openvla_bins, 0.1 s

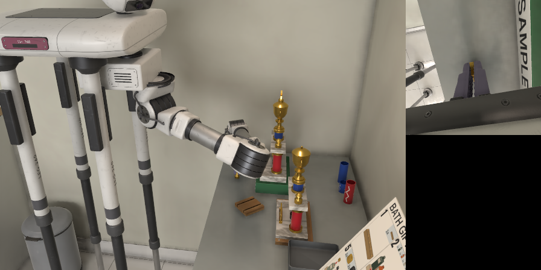R 141 146 1569, 6 76 65, 99 4 -13, 5. Base. Camera 856, -3 -90 -44

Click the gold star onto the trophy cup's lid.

129 117 120 128 128 128 0 128 128 128
